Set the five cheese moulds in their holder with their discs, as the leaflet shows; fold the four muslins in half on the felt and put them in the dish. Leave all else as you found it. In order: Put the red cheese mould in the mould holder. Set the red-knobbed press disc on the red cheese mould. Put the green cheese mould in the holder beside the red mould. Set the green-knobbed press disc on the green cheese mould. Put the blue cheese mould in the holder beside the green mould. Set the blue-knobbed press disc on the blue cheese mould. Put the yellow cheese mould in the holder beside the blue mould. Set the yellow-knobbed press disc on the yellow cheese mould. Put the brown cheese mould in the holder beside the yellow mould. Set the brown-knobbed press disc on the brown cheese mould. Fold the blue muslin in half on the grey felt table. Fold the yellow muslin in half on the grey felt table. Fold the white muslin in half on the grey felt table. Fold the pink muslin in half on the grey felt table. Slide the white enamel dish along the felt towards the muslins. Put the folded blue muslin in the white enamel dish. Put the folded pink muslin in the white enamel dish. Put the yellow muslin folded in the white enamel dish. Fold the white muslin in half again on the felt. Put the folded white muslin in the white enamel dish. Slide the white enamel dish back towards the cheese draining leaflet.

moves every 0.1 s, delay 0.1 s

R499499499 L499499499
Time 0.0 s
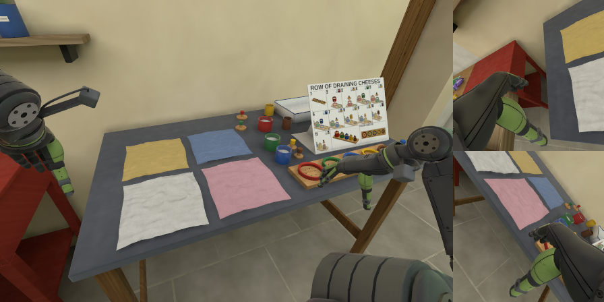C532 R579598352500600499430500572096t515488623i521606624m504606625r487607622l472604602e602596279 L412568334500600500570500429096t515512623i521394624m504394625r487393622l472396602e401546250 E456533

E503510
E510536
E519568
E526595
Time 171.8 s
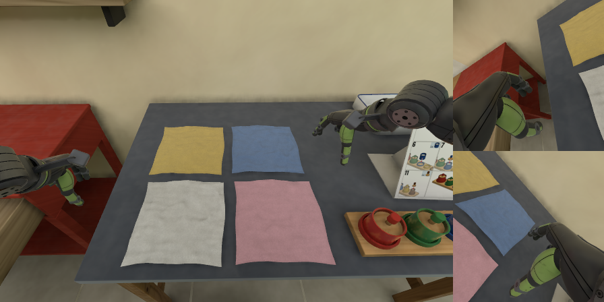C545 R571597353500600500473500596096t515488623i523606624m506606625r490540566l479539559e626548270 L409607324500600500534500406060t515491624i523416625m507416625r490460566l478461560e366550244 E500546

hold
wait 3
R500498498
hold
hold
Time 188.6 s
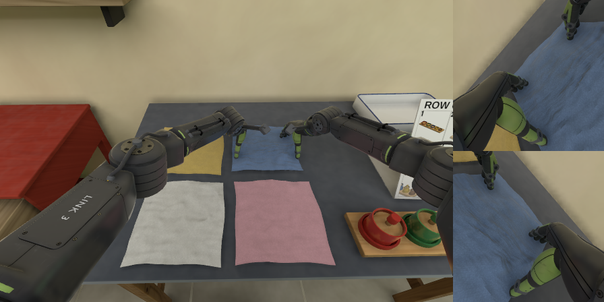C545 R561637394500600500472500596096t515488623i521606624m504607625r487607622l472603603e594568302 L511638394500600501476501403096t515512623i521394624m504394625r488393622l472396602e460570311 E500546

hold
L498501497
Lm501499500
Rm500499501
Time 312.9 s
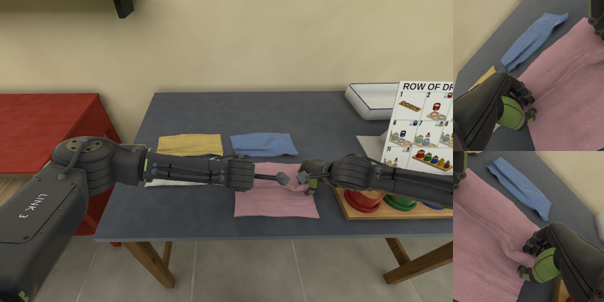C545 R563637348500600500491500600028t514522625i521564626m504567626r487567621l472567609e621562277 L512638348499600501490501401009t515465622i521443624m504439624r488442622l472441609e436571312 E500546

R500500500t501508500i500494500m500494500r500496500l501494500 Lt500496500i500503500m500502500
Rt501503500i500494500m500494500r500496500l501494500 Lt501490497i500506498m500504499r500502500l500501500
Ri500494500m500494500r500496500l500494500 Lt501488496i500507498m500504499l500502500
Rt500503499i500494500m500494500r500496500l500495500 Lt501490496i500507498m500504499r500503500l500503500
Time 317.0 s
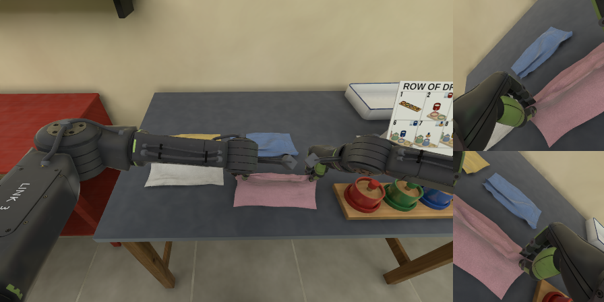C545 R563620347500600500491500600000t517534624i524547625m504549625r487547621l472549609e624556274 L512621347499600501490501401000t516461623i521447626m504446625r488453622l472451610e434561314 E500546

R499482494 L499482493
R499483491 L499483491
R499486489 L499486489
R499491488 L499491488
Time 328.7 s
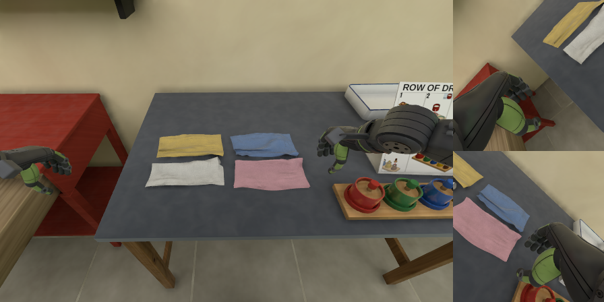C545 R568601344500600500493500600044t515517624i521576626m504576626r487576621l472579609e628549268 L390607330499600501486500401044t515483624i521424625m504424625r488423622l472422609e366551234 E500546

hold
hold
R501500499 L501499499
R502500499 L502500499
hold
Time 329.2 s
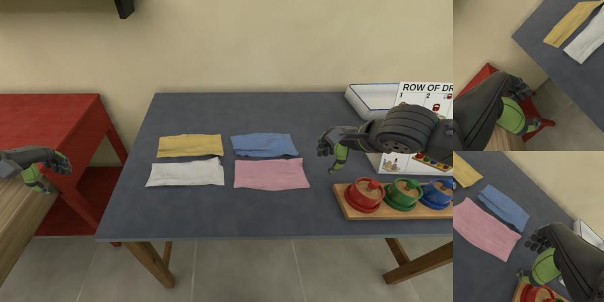C545 R568601344500600500493500600044t515517624i521576626m504576626r487576621l472579609e628549268 L390607330499600500486500401044t515483624i521424625m504424625r488423622l472422609e366551234 E500546

L501499499
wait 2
B501500498
B505499491
B509498483
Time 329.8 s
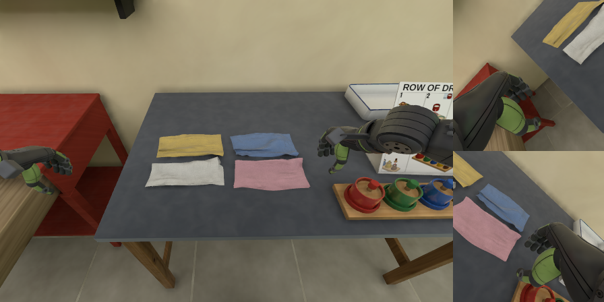C545 R568601344500600500493500600044t515517624i521576626m504576626r487576621l472579609e628549268 L390607330499600500486500401044t515483624i521424625m504424625r488423622l472422609e366551234 E500546

B514497474
R501500502500500500500 B518495465
B523494457
B526493450
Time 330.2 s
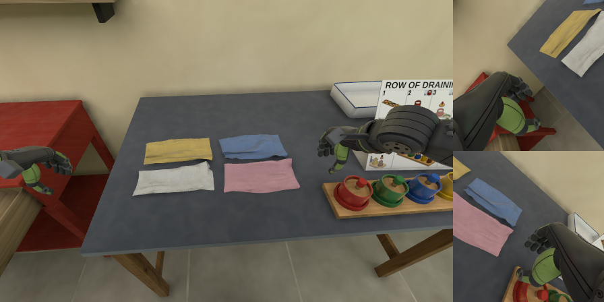C545 R568601344500600500493500600044t515517624i521576626m504576626r487576621l472579609e628549268 L390607331499600501486501401044t515483624i521424625m504424625r488423622l472422609e366551235 E500546

B530492443
B532491437
B535490432
B537489428
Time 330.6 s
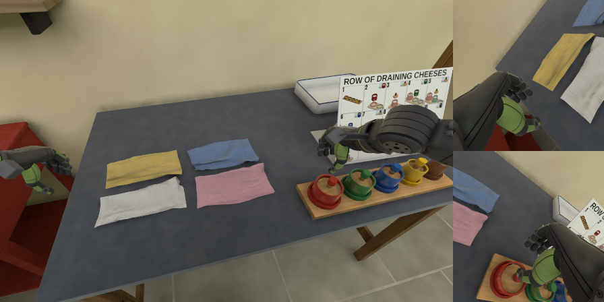C545 R568601344500600500493500600044t515517624i521576626m504576626r487576621l472579609e628549268 L390607330499600501486500401044t515483624i521424625m504424625r488423622l472422609e366551234 E500546

B540489424
B541488421
B542488419
B542487418
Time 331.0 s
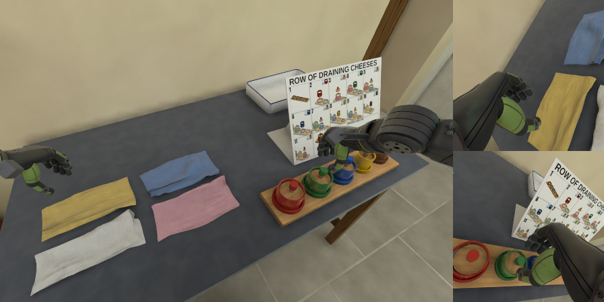C545 R568601344500600500493500600044t515517624i521576626m504576626r487576621l472579609e628549268 L391607330499600500486500401044t515483624i521424625m504424625r488423622l472422609e366551234 E500546

B542487418
B541487419
B540488421
R501499498 B540489423
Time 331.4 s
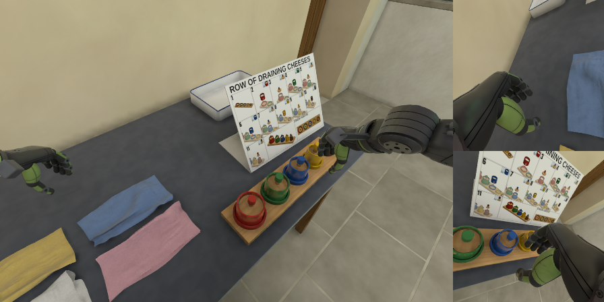C545 R568601344500600500493500600044t515517624i521576626m504576626r487576621l472579609e628549267 L391607330499600500486500401044t515483624i521424625m504424625r488423622l472422609e366551234 E500546

B538490428
B535490432
B532491438
B529492443
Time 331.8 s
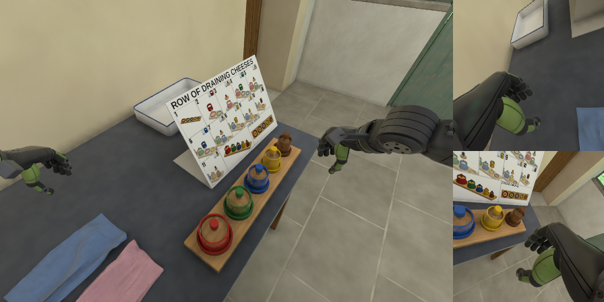C545 R568601343500600500493500600044t515517624i521576626m504576626r487576621l472579609e628549267 L390607330499600500486500401044t515483624i521424625m504424625r488423622l472422609e366551233 E500546

B526493450
B522494458
B518496466
B514497474
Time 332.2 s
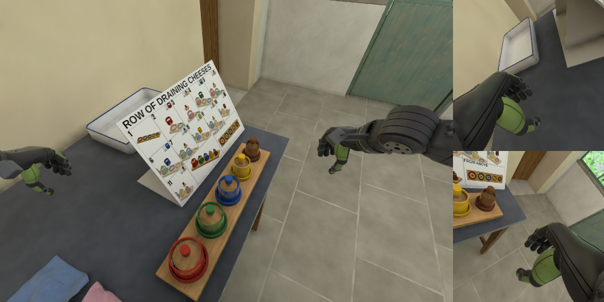C545 R568601343500600500493500600044t515517624i521576626m504576626r487576621l472579609e628549267 L390607330499600500486500401044t515483624i521424625m504424625r488423622l472422609e366551233 E500546

B509498482
B504499491
hold
hold
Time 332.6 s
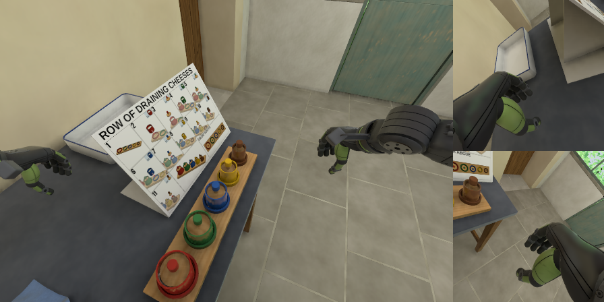C545 R568601343500600500493500600044t515517624i521576626m504576626r487576621l472579609e628549267 L390607330499600500486500401044t515483624i521424625m504424625r488423622l472422609e366551233 E500546

hold
hold
hold
hold
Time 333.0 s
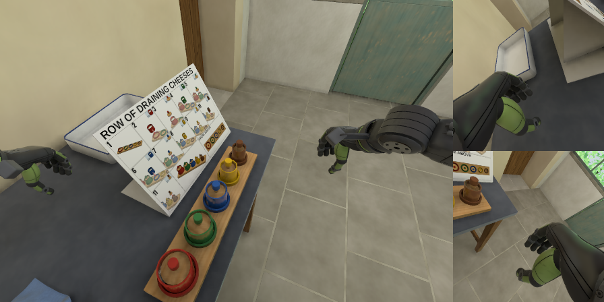C545 R568601344500600500493500600044t515517624i521576626m504576626r487576621l472579609e628549268 L390607330499600501486500401044t515483624i521424625m504424625r488423622l472422609e366551234 E500546

hold
hold
E510499
E535498
E568496
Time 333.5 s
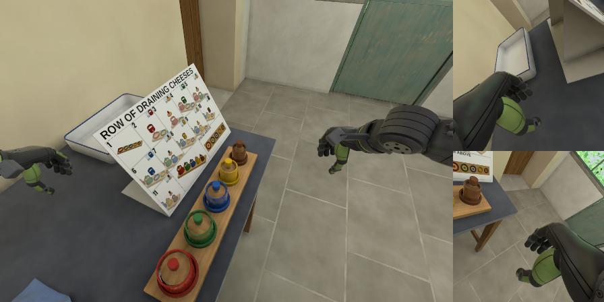C545 R569601343500600500493500600044t515517624i521576626m504576626r487576621l472579609e628549267 L391607331499600500485500401044t515483624i521424625m504424625r488423622l472422609e366551235 E500546

E596494
E608494
E601494
E574496
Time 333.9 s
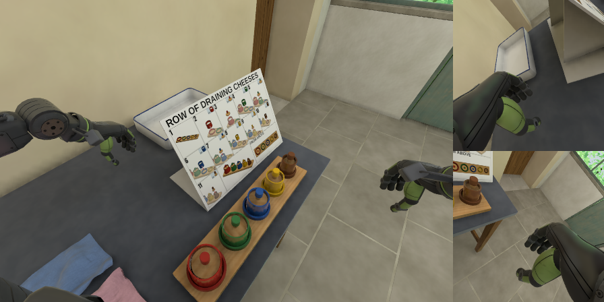C544 R602602313500600500527500596044t515517624i521576626m504576626r487576621l472579609e632549221 L431608362499600501453500412044t515483624i521424625m504424625r488423622l472422609e375551280 E520545

hold
hold
hold
hold
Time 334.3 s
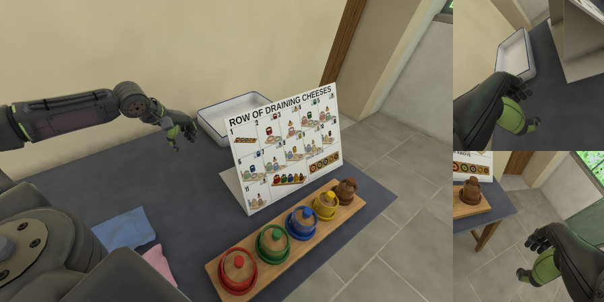C543 R620602285500600500551500586044t515517624i521576626m504576626r487576621l472579609e626550188 L466608374499600501432500426044t515483624i521424625m504424625r488423622l472422609e391551309 E535544

hold
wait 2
L500500509501501499500
L501500520502503498500
L502502531502505497500
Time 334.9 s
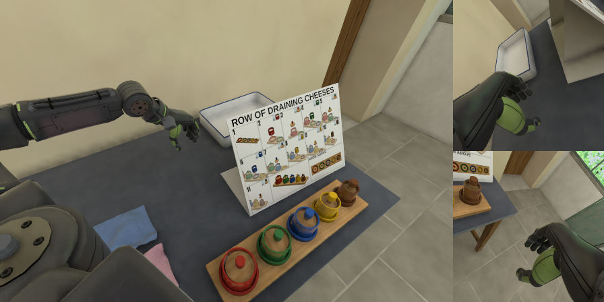C543 R620602284500600500551500586044t515517624i521576626m504576626r487576621l472579609e625550187 L467608376500600502431501427044t515483624i521424625m504424625r488423622l472422609e392551311 E535544

L504504539503506496500
L505506543504506496500
L507506542504506496500
L510507540504506496500
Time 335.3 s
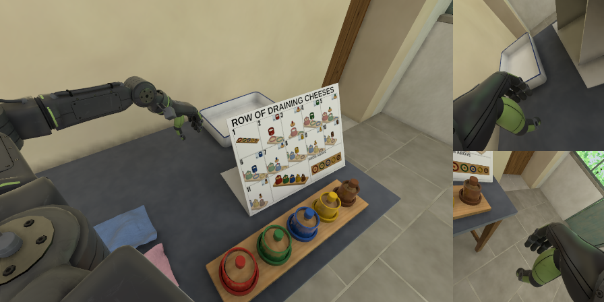C543 R620602284500600500551500586044t515517624i521576626m504576626r487576621l472579609e625550187 L468610392506600505426507433044t515483624i521424625m504424625r488423622l472422609e398552319 E535544

L512507539504506496500
L514509538504505496500
L515510537504505495500
L517512537504505495500
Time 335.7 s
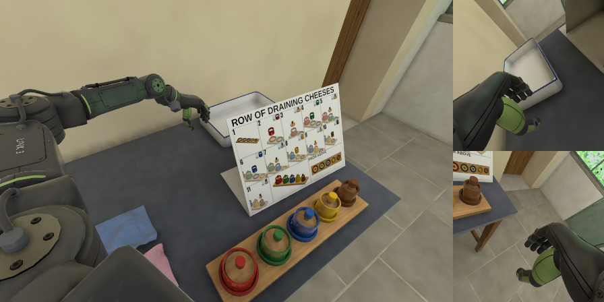C543 R620602284500600500551500586044t515517624i521576626m504576626r487576621l472579609e625550187 L474614410512599509421515441044t515483624i521424625m504424625r488423622l472422609e410556330 E535544

L517513535504504496500e546517524
L515511528503503497500
L511507520503502498500
L505504509
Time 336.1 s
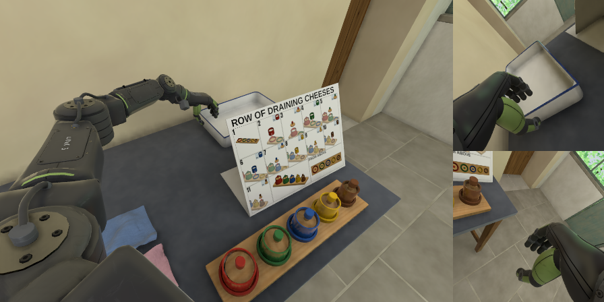C543 R620602284500600500551500586044t515517624i521576626m504576626r487576621l472579609e625550187 L481620425520597512418523447044t515483624i521423625m504424625r488423622l472422609e429563339 E535544

hold
L498498499
hold
L500500499t500494500i500505500m500504500r500506500l500506500
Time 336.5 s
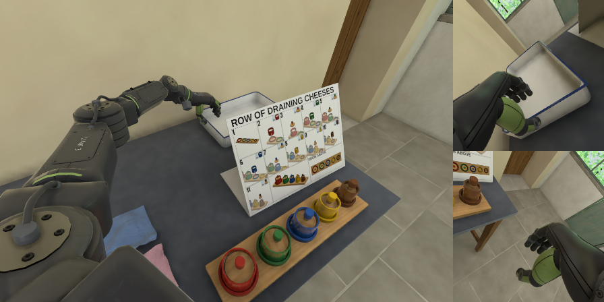C543 R620602284500600500551500586044t515517624i521576626m504576626r487576621l472579609e625550187 L483621428521597513418524448044t515483624i521423625m504424625r488423622l472422609e434565340 E535544

L500503499
L499507499m500504500r500506500l500506500
L499511498t500495500i500505500m500504500r500505500l500504500
L499515498m500504500
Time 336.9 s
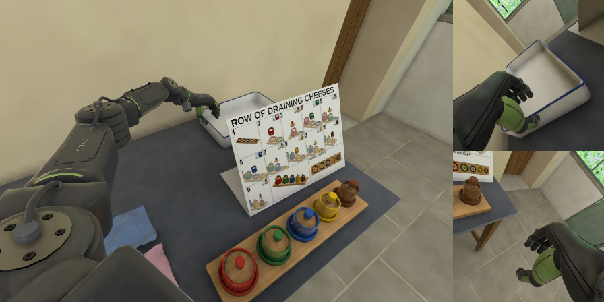C543 R620602284500600500551500586044t515517624i521576626m504576626r487576621l472579609e625550187 L482623428520597513418524448035t515477624i521428625m504428625r488429622l472427609e434566340 E535544

L499517498i500501500m500501500
L499517498t501488497i499506499m500503499
L499514498t500496499i500502500m500501500
L499509498t501490498i500506499m500503500
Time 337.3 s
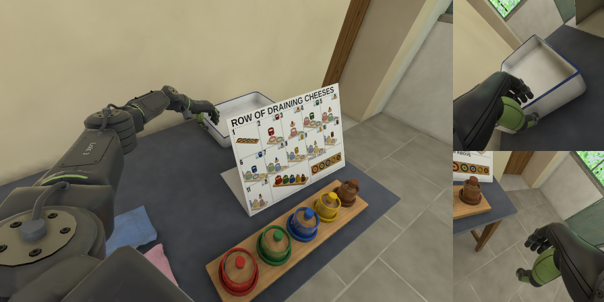C543 R620602284500600500551500586044t515517624i521576626m504576626r487576621l472579609e625550187 L482631427520597513418524448026t515472624i521432625m504431625r488432622l472430609e437570340 E535544

L499504498t499506502i500498501m500501501
Lt499506501
hold
Lt500503500i500499500
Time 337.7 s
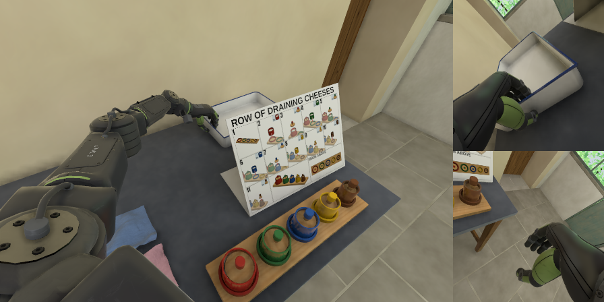C543 R620602284500600500551500586044t515517624i521576626m504576626r487576621l472579609e625550187 L482634427520597513418524448023t515471624i521434626m504433625r488432622l472430609e439572340 E535544

hold
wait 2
L500497499
hold
hold
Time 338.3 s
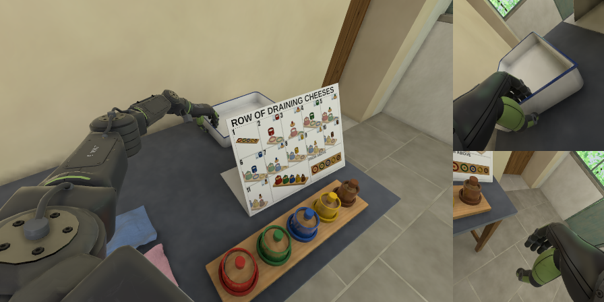C543 R620602284500600500551500586044t515517624i521576626m504576626r487576621l472579609e625550187 L482633427520597513418524448026t515474624i521433626m504433625r488432622l472430609e439572340 E535544

hold
Lt500495500i500506500m500505500r500506500l501505500
hold
L500498498i500506500m500505500r500506500l500505500
Lt500496500i500506500m500505500r500506499l500505500
Lt500497500i500506500m500505500r500506500l500504500
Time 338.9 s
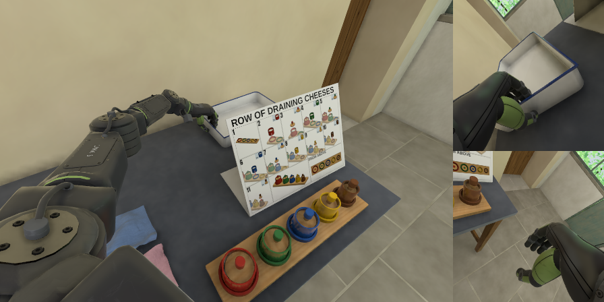C543 R620602284500600500551500586044t515517624i521576626m504576626r487576621l472579609e625550187 L482633427520597513418524448016t515469624i521438626m504438625r488438622l473435609e438572340 E535544

Lt500496500i500506500m500506500r500506500l500505500
Lt500496500i500506500m500506500r500505500l500505500
Lt500501500i500506500m500506500r500506500l500505500
Lt500499500i500503500m500501500r500506500l500507500
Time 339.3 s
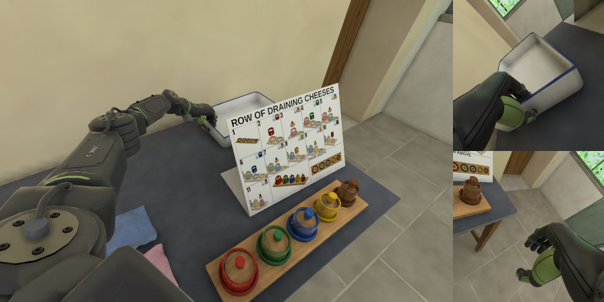C543 R620602284500600500551500586044t515517624i521576626m504576626r487576621l472579609e625550187 L482633427520597513418524448006t515466624i521445626m504444626r487445622l472441609e438572340 E535544

Lt501492498i500504498m500501499l500507500
Lt502479493i499511495m500505497r501505498l500506500
Lt503469487i499515493m501508496r501505498l501504500
Lt504467485i499515492r501505498l501502499
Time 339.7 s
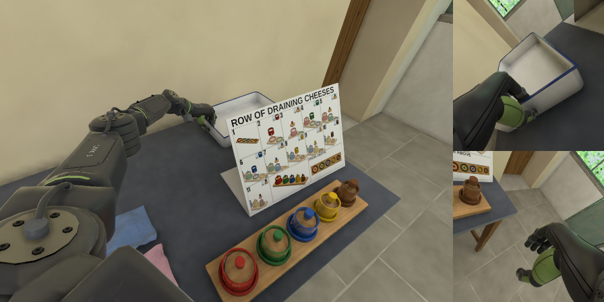C543 R620602284500600500551500586044t515517624i521576626m504576626r487576621l472579609e625550187 L482633427520597513418524448002t515466625i521450625m504448625r487450622l472448609e438572340 E535544

Lt504466485m501505498l502502499
Li496514493m500505498l501502499
Lt504468485m500506497r501505497
Lr501506497
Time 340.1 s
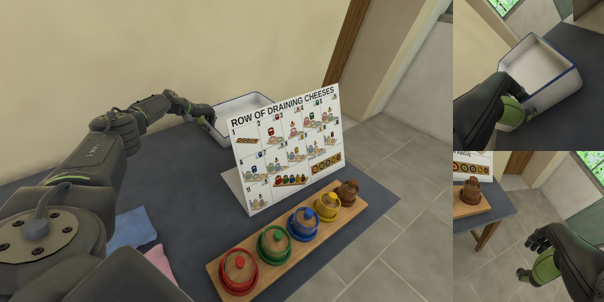C543 R620602284500600500551500586044t515517624i521576626m504576626r487576621l472579609e625550187 L482633427520597513418524448000t515464624i519450625m505450624r488450622l472448610e438572340 E535544

hold
hold
L499498498
L497498497
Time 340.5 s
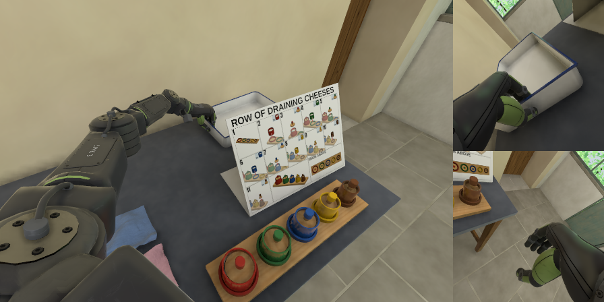C543 R620602284500600500551500586044t515517624i521576626m504576626r487576621l472579609e625550187 L482633427520597513418524448000t516464624i524450625m504450624r487450622l473448609e438572340 E535544

L494498496
L492498494
L493498495t502469486i495517492m500507496l501503499
L494498496
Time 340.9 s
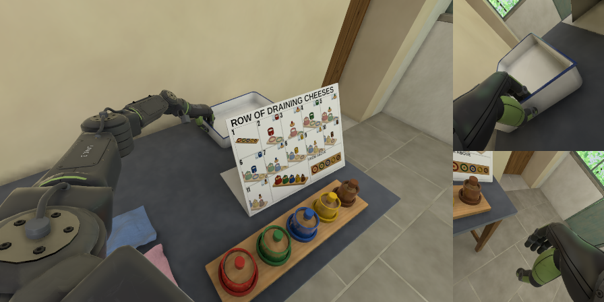C543 R620602284500600500551500586044t515517624i521576626m504576626r487576621l472579609e625550187 L480633425520597513418524448000t517463624i524450625m504450624r487450622l473448609e434571339 E535544

hold
hold
hold
hold
hold
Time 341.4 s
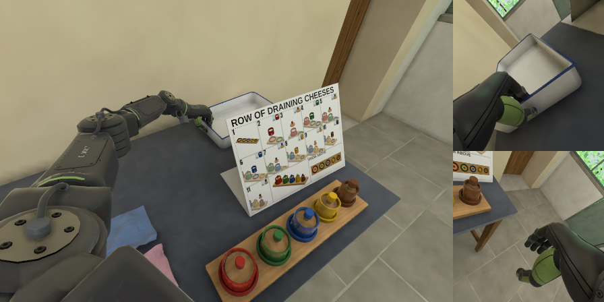C543 R620602284500600500551500586044t515517624i521576626m504576626r487576621l472579609e625550187 L479633425520597513418524448000t516463624i520450625m503450624r487450622l472448609e433571339 E535544

Li499516493l502503499
L497498496
L492498491
L485498485
L479498479e466491487
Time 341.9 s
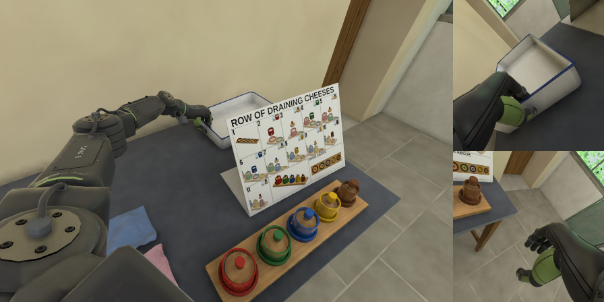C543 R620602284500600500551500586044t515517624i521576626m504576626r487576621l472579609e625550187 L477633423520597513418524448000t516463624i522449626m503450624r487450622l473449609e430571337 E535544

L475499475t502470486i497518492m501508496l501502499e463489483
L474499474e466490483
L474499474
L474499474
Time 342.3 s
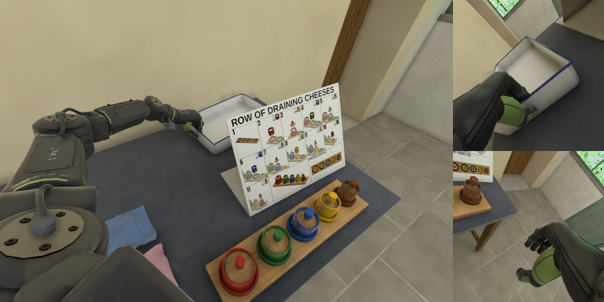C543 R620602284500600500551500586044t515517624i521576626m504576626r487576621l472579609e625550187 L468633415520597513418524448000t516463624i522449626m503450624r488451622l473450609e415567331 E535544

L474499474
L474499474
L474499474i497519491r501504498l499500500
L474499475
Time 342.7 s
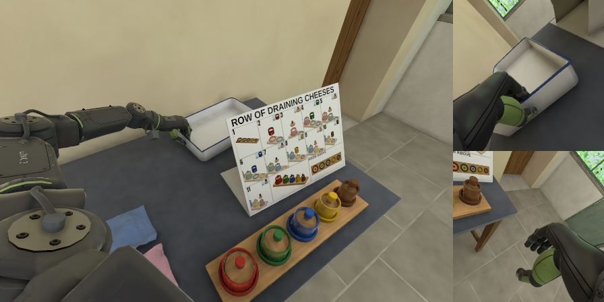C543 R620602284500600500551500586044t515517624i521576626m504576626r487576621l472579609e625550187 L458633404520597513418524448000t516463624i522448626m503450624r488452622l473450609e404562323 E535544

L479499479
L486499486
L492499492
L494499494t501471486m502508495r500503499l501500500
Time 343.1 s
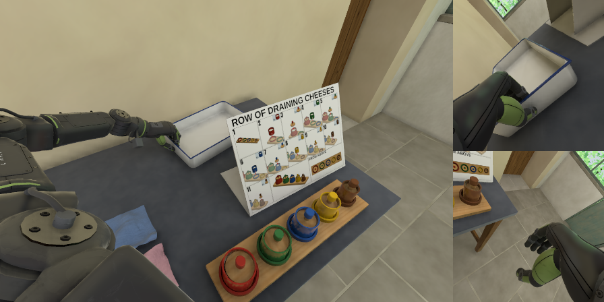C543 R620602284500600500551500586044t515517624i521576626m504576626r487576621l472579609e625550187 L449633397520597513418524448000t516462624i520448626m503450624r488452622l472450609e398557318 E535544

L494499493
L494499493
L494498493
L494498493i499519491r501504498
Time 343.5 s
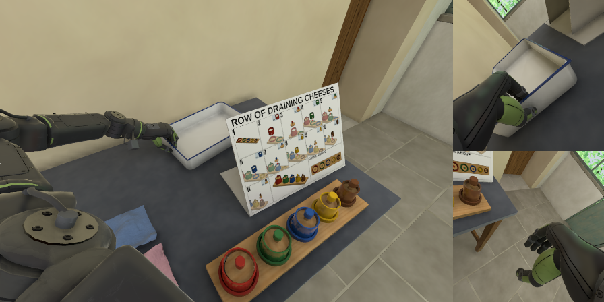C543 R620602284500600500551500586044t515517624i521576626m504576626r487576621l472579609e625550187 L447633394520597513418524448000t516462624i520448626m505450624r487452622l473450609e396555316 E535544

L494498493
L492498493
L489498490e495494494
L488498488e492497490
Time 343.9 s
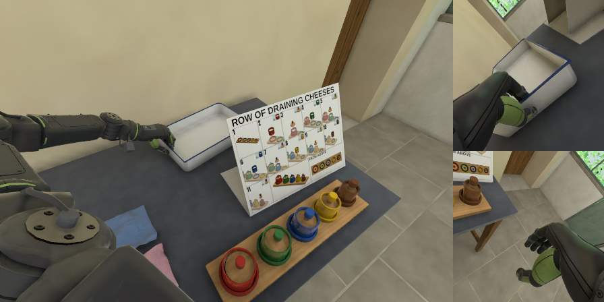C543 R620602284500600500551500586044t515517624i521576626m504576626r487576621l472579609e625550187 L444633392520597513418524448000t516462624i520448626m505450624r487452622l473450609e395554315 E535544

Re501501500 L486498486e490501486
L483498483e489500484
L481498480
L477498478
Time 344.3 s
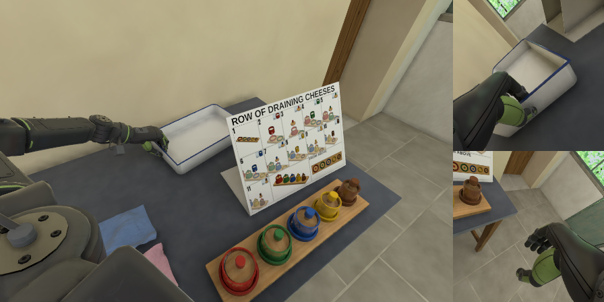C543 R620601284500600500551500586044t515517624i521576626m504576626r487576621l472579609e625549187 L439632387520597513418524448000t516462624i520448626m505450624r487452622l473450609e391552310 E535544

L475498477
L475498478
L479498481
Re501500500 L485498487e491513479
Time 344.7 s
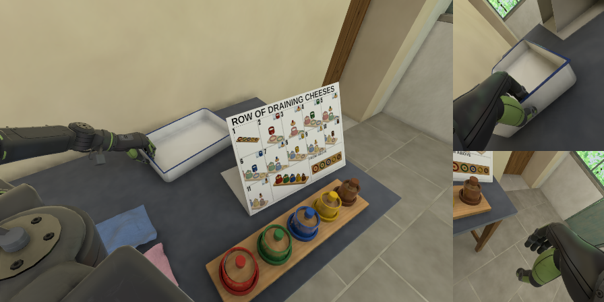C543 R620601284500600500551500586044t515517624i521576626m504576626r487576621l472579609e625549187 L429632378520597513418524448000t516462624i520448626m505450624r487452622l473450609e386551301 E535544

L493498493e494514484
hold
Lt500472487m500509495
hold
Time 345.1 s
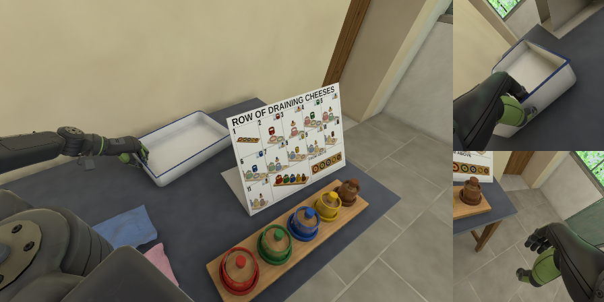C543 R620601284500600500551500586044t515517624i521576626m504576626r487576621l472579609e626549187 L425633375520597513418524448000t516462624i520448626m505450624r487452622l473450609e384555295 E535544

hold
hold
L501498501
hold
hold
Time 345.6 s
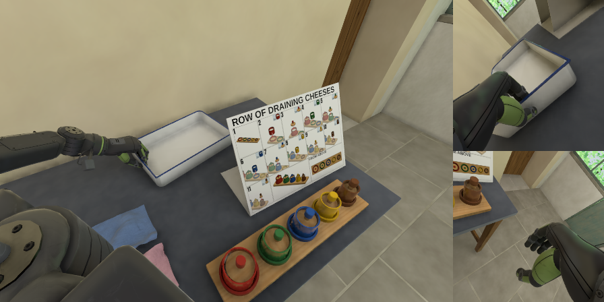C543 R620602284500600500551500586044t515517624i521576626m504576626r487576621l472579609e626549187 L425633375520597513418524448000t516462624i520448626m504450624r487452622l473450609e384555295 E535544

L501498499
L496498496
L489498491e496505488
L479498485500500501500e494509481
Re500502500 L473498481e493510475
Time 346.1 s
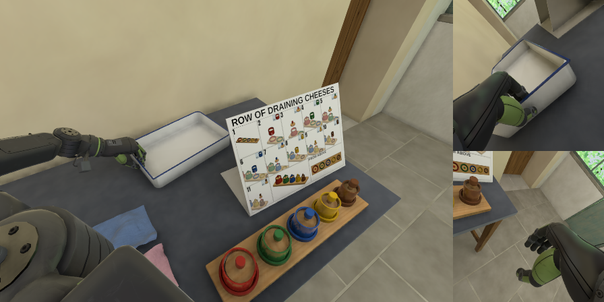C543 R620602284500600500551500586044t515517624i521576626m504576626r487576621l472579609e625549187 L422633373520597513418524448000t516462624i520448626m504450624r487452622l473450609e383556293 E535544

L472498480e494508477
L472498480e495510476
L471498480500501501500e496509478
L472498481e497506481
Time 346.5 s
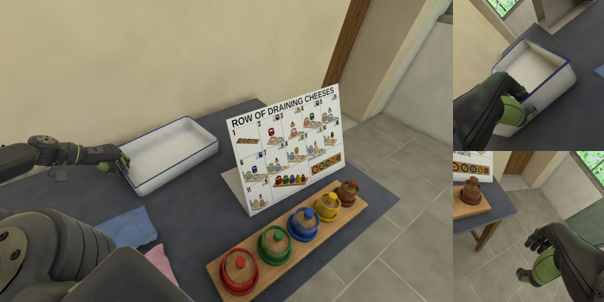C543 R620602284500600500551500586044t515517624i521576626m504576626r487576621l472579609e626550187 L410633365520597513418523448000t516462624i520448626m504450624r487452622l473450609e381560283 E535544

L472498481499500501500t499472487m501510494r501503499e498503483
L472498481
L472498481e499507484
L472498481500501501500e500510485
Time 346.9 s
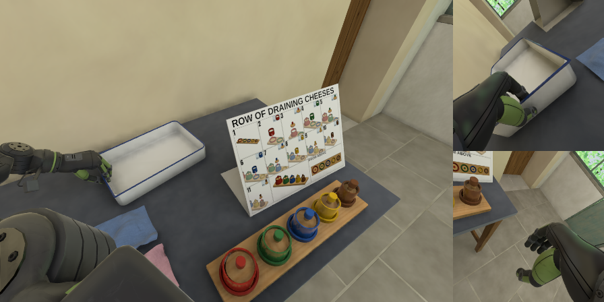C543 R620602284500600500551500586044t515517624i521576626m504576626r487576621l472579609e626550187 L398634357519598511417522448000t516462624i520448626m508450624r488452622l473450609e380563276 E535544

L472498482e500505489
L473498482499500501500
L473498482
L472498481
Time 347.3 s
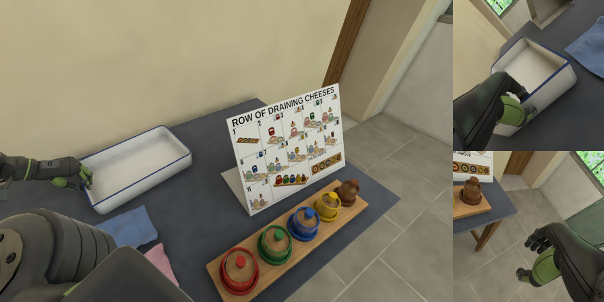C543 R620602284500600500551500586044t515517624i521576626m504576626r487576621l472579609e626550187 L386633349517598511417520449000t516462624i520449626m508450624r488452622l473450609e380565271 E535544

L472498482500500501500
L472498482i499518492m497511493e501508496
L472498482e502509497
L472498482499500501500
